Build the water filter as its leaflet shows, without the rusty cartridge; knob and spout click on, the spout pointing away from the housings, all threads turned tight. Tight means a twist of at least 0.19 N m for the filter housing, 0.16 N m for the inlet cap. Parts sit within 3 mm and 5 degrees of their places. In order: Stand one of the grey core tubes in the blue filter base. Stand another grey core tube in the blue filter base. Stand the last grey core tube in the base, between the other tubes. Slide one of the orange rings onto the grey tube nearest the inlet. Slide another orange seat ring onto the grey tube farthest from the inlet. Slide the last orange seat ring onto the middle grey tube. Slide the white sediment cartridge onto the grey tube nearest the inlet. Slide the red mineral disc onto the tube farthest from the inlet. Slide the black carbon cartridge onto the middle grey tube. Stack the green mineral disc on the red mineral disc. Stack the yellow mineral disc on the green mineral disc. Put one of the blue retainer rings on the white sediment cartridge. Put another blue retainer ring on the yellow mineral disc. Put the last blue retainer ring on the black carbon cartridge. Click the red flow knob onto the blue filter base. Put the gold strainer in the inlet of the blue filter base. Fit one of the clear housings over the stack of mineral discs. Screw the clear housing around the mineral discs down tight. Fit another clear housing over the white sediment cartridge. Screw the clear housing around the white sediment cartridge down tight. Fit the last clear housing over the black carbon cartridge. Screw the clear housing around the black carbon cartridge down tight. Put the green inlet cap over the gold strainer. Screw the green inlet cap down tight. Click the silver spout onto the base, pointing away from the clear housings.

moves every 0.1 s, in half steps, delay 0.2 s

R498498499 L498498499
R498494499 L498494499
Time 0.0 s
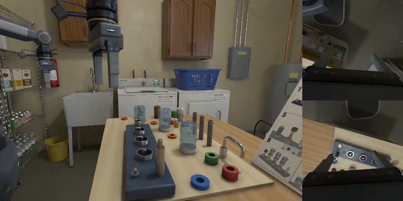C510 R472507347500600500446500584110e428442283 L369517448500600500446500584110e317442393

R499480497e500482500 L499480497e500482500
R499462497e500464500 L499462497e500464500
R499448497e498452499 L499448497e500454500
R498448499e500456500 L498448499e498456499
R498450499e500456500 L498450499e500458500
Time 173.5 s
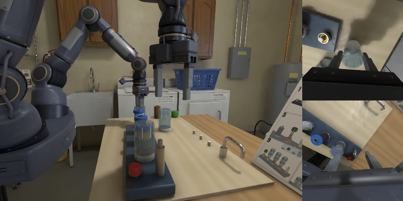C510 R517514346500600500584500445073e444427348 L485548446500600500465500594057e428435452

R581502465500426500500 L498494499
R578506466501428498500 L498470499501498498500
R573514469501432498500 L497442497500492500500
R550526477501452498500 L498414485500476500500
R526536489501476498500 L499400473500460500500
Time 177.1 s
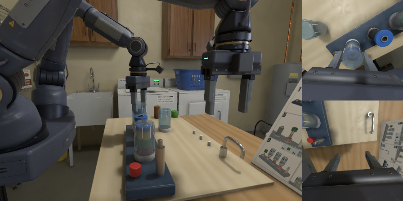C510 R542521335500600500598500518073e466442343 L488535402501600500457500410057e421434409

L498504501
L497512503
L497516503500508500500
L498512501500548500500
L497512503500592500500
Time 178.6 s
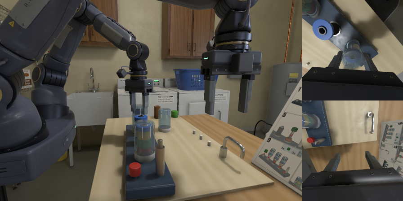C510 R542521335500600500598500518073e466442343 L488538402500600500441500581057e429435430

L498500501500620500500
L498500501500620500500
L498500501500620500500
L498500501500618500500
L498500501500618500500
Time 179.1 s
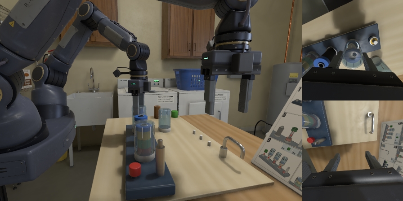C510 R542521335500600500598500518073e466442343 L487538402500600500544500590057e433438440

L498500501500618500500
L498500501500620500500
L498500501500620500500
L498500501500622500500
L498500501500622500500
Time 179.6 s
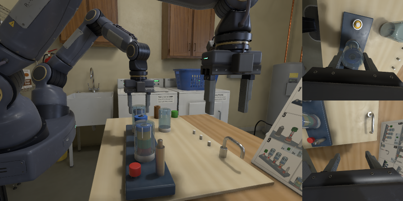C510 R542521335500600500598500518073e466442343 L488539402500600500600500505057e437442448

L498500501500622500500
L498500501500618500500
L498500501500618500500
L498500501500620500500
L498500501500620500500
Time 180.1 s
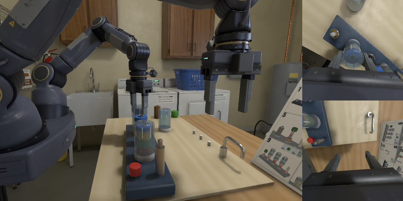C510 R542521335500600500598500518073e466442342 L488539402500600500551500414057e440447456

L498500501500622500500e518534530
L498500501500620500500
L498500501500614500500
L498500501500572500500
hold
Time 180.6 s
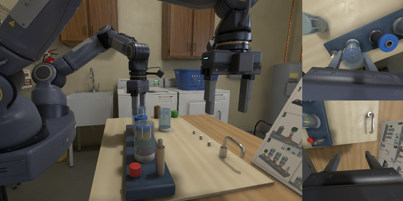C510 R542521335500600500598500518073e466442342 L488539402501600500449500414057e444455463

L498500501500504500500
hold
L498500501500500500515
hold
hold
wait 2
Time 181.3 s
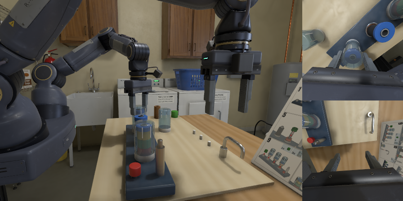C510 R542521335500600500598500518073e466442343 L488539402501600500439500421061e444455463

hold
L498498499500492500500
L498498499500452500500
L498496501500408500500
L498496501500386500500
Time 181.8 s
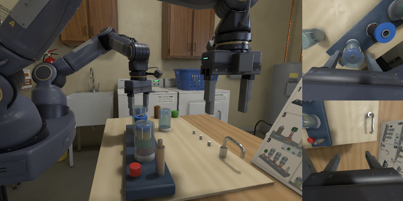C510 R542521335500600500598500518073e466442343 L488539402500600500450500413072e444455462

L498498501500382500500
L498500501500378500500
L498498501500380500500
L498498499500378500500
L498498499500382500500
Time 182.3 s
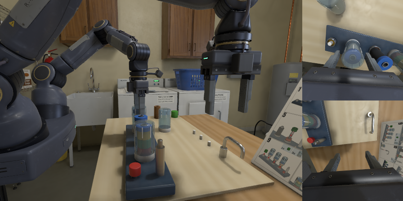C510 R542521335500600500598500518073e466442343 L488539402500600500552500414072e440447456

L498498501500380500500
L498498501500382500500
L498498501500382500500e490486476
L498498501500380500500
L498500501500380500500
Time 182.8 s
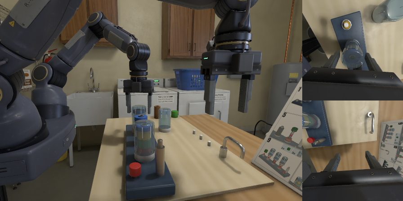C510 R542521335500600500598500518073e466442343 L488539402500600500600500505072e437442448

L498498499500380500500
L496498501500380500500
L498498501500382500500
L498500501500380500500
L498498499500380500500
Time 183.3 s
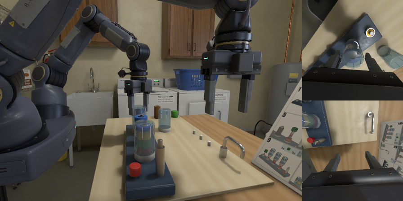C510 R542521335500600500598500518073e466442343 L488539402500600500542500591072e433438440

L498498499500382500500
L498498501500380500500
L498500501500380500500
L496500501500382500500
L498498501500380500500
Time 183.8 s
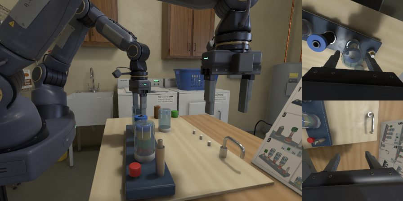C510 R542521335500600500598500518073e466442343 L488539402500600500440500580072e429435430

L498498501500378500500
L498498501500382500500
L498500501500382500500
L498498501501382498500
L498498501501380498500
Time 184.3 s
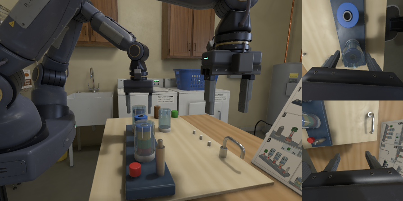C510 R542521335500600500598500518073e466442343 L488539402500600500401500484072e426434419

L498498501500378500500
L498500501500388500500
L498500501500428500500
L496498501500474500500
L498498501
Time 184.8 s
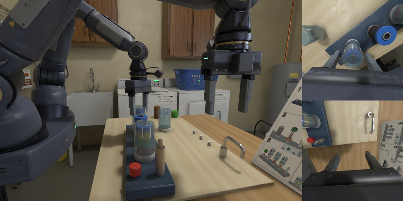C510 R542521335500600500598500518073e466442343 L488539402500600500455500410072e423436408

hold
L498500501500500500481
hold
hold
L498498501
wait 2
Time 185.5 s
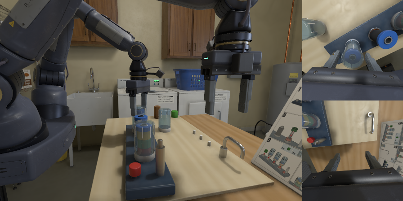C510 R542521335500600500598500518073e466442343 L488539402500600500457500410064e423436408

L498498501500508500500
L498500501500548500495
L498500501500592500500
L498500501500616500500
L498500501500620500500
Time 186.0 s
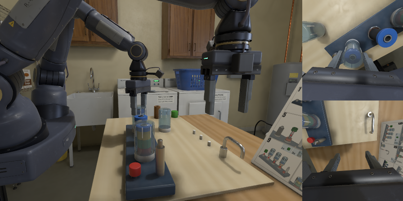C510 R542521335500600500598500518073e466442343 L488539402500600500438500421058e424435411

L498500501500620500500
L498500501498620499500
L498500501498622499500
L498500501500618500500
L499500502500618500500
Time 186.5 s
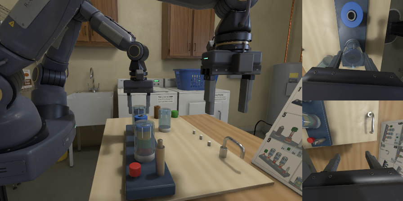C510 R542521335500600500598500518073e466442343 L488539402500600500402500518058e427434423

L499500502500620500500
L499500502500620500500
L499500502500620500500
L498500501500620500500
L498500501500620500500
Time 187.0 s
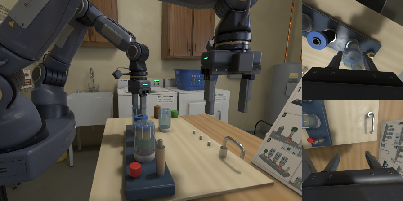C510 R542521335500600500598500518073e466442343 L488539402500600500470500595058e431436434

L498500501500620500500
L498500501500620500500
L498500501500620500500
L498500501500622500500e522524540
L498500501500622500500
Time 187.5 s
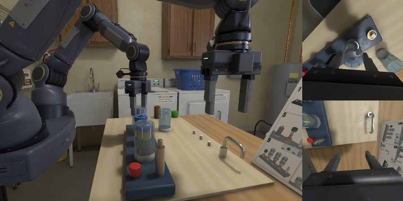C510 R542521335500600500598500518073e466442343 L488539402500600500569500572058e434439443

L498500501500618500500
L498500501500620500500
L498500501500620500500
L498500501500620500500
L498500501500620500500
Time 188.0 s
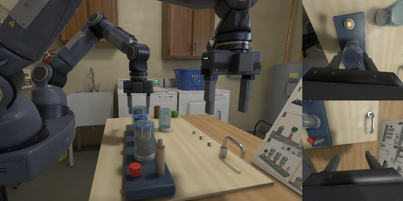C510 R542521335500600500598500518073e466442342 L488539402500600500596500472058e439445452

L498500501500622500500
L498500501500618500500
L498500501500620500500
L498500501500620500500
L498500501500620500500
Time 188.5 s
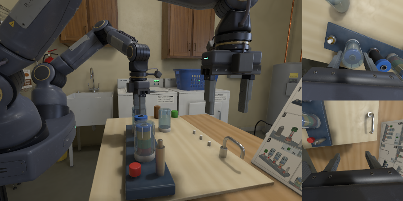C510 R542521335500600500598500518073e466442342 L488539402500600500521500402058e442451459

L498500501500612500500
L498500501500572500500
L498500501500530500500
hold
hold
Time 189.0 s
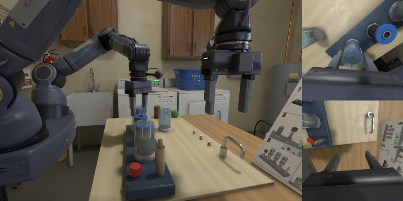C510 R542521335500600500598500518073e466442342 L488540402500600500439500421058e445456463

L498500501500500500515
hold
hold
hold
hold
hold
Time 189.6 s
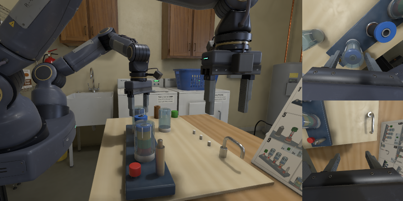C510 R542521335500600500598500518073e466442343 L488540402500600500439500421073e445456463

L498498501500492500500
L498498501500452500500
L498498499501410498500e493484488
L498498499501390498500
L498498501500384500500
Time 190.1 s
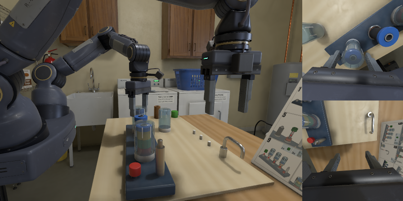C510 R542521335500600500598500518073e466442343 L488540402500600500467500406073e444454461

L499496502498382499500
L498498501500384500500
L498498501500382500500
L498498499500386500500
L498498501500384500500
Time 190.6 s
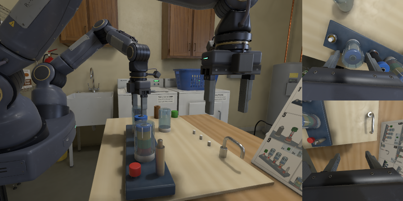C510 R542521335500600500598500518073e466442343 L488540402500600500565500424073e440447455

L498498499500384500500
L498498501500382500500
L498498501500384500500
L496500501500382500500
L498500499500386500500
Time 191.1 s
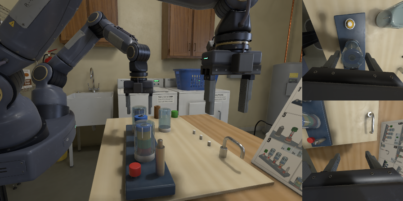C510 R542521335500600500598500518073e466442343 L488540402500600500598500520073e437441448

L498498499500384500500
L498498501500384500500
L498498501500382500500
L498498501500382500500
L498498499500384500500
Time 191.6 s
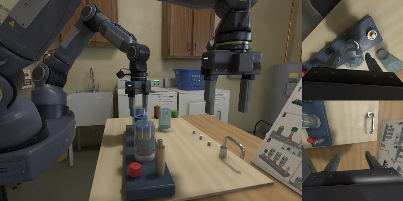C510 R542521335500600500598500518073e466442343 L488540402500600500532500595073e433437439

L498498501500384500500
L498500501500386500500
L498500501500384500500
L498498501500382500500e490496468
L498498501500386500500
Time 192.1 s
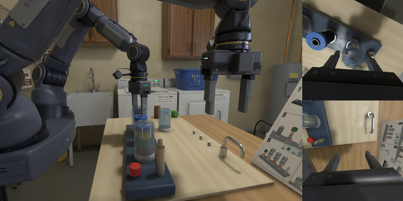C510 R542521335500600500598500518073e466442343 L488540402500600500434500575073e430435429

L498498501500386500500
L498500501500384500500
L498498501501382498500
L498498501501384498500
L496498501500386500500
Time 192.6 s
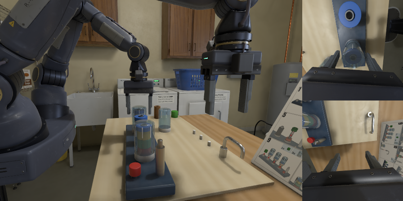C510 R542521335500600500598500518073e466442343 L488540402500600500402500479073e426435419

L496500501500390500500
L498498501500432500500
L498500501500474500500
hold
hold
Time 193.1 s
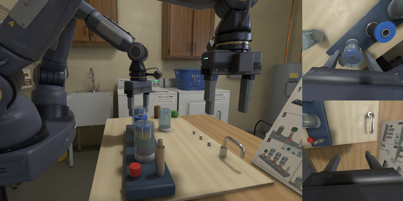C510 R542521335500600500598500518073e466442343 L488540402500600500441500419073e424436410

L498498501500502500480
hold
hold
hold
hold
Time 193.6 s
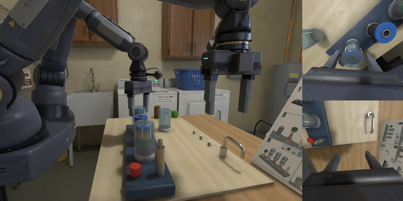C510 R542521335500600500598500518073e466442343 L488540402500600500440500420066e424436410

hold
L499498502501506498500
L498498501501546498500
L499500502500588500500
L499500502500610500500
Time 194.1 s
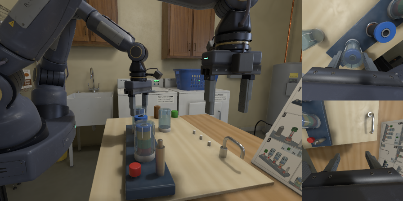C510 R542521335500600500598500518073e466442343 L488540402500600500430500428058e424435412

L498500501498616499500
L498500501498616499500
L498500501500614500500
L498500501500614500500
L498500501498614499500
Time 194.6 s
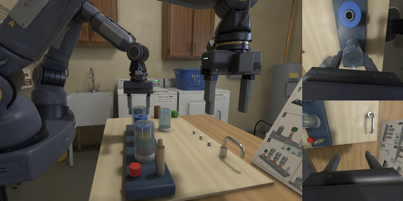C510 R542521335500600500598500518073e466442343 L488540402500600500402500521058e427435423

L498500501500616500500
L498500501500618500500
L498500501500616500500
L498500501500616500500
L498500501500614500500
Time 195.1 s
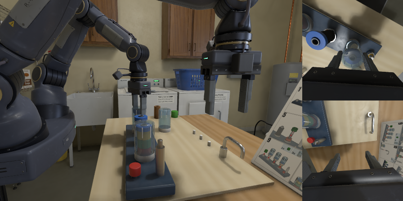C510 R542521335500600500598500518073e466442343 L488540402500600500469500595058e431436433

L498500501500616500500
L498500501500616500500
L498500501500614500500
L498500501500616500500
L498500501500614500500
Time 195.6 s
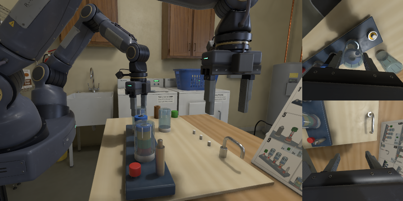C510 R542521335500600500598500518073e466442343 L488540402500600500566500575058e434439442

L498500501500612500500
L498500501500614500500
L498500501500616500500
L498500501500614500500
L498500501500616500500
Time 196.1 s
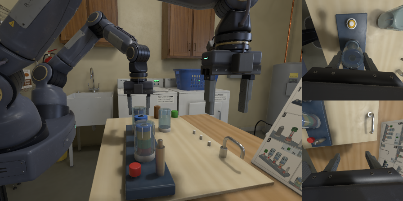C510 R542521335500600500598500518073e466442343 L488540402500600500598500483058e438444450

L498500501500614500500e518528532
L498500501500614500500
L499500502500614500500
L498500501500614500500
L498500501500612500500
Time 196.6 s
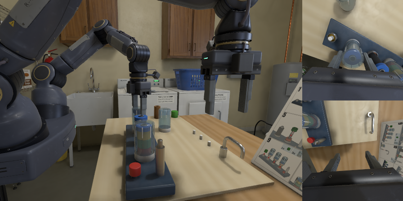C510 R542521335500600500598500518073e466442343 L488540402500600500535500406058e442450458

L499500502500600500500
L499500502500588500500
L499500502500576500500
L497500503500562500505
L495500503500540500500
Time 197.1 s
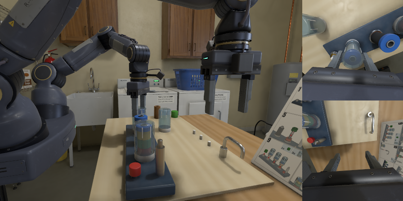C510 R542521335500600500598500518073e466442343 L488540402500600500454500411057e445455462

L495500503500518500500
L497500503
hold
hold
L497500503500502500500
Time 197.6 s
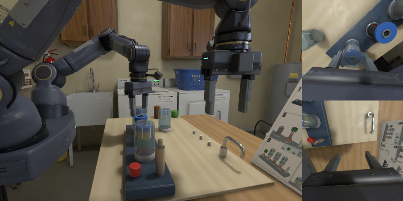C510 R542521335500600500598500518073e466442343 L488540402500600500439500421057e445456463

hold
hold
L497500503500502500521
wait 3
L498500501
hold
L498482499
L498452499
L499418502500494500500
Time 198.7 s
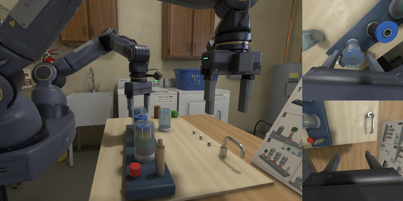C510 R542521335500600500598500518073e466442343 L488540402500600500439500421078e445456463

L501396504500482500500e473468501
L509396513500456500500
L519422522500426500500
L527452529500404500500
L529478531500398500500
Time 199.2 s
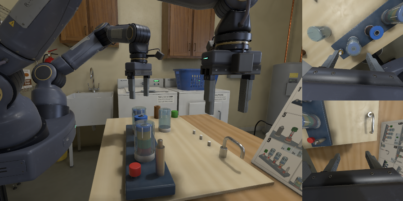C510 R542521335500600500598500518073e466442343 L489519404500600500457500410078e438447463

L529496531500396500500
L529504529500396500500
L529512531500394500500
L529518531500396500500
L529520529500398500500
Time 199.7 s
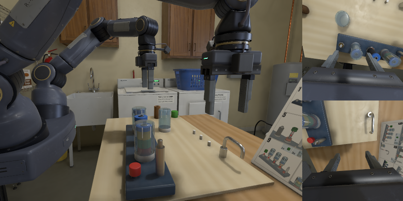C510 R542521335500600500598500518073e466442343 L498515412500600500547500412078e436445459

L531522530500394500500
L529524531500396500500
L529524531500394500500
L527524530501396498500e515514492
L529524531500394500500e517516490
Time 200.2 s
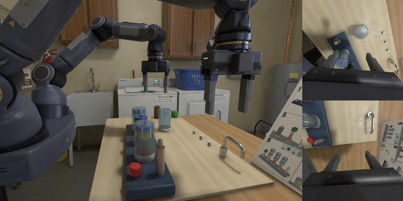C510 R542521335500600500598500518073e466442343 L506521419500600500599500486078e439446456

L529526531500398500500e518516487
L529532529500396500500e521516483
L523540523500412500500e520520487
L516546517501440498500e521520493
L507538510501468498500
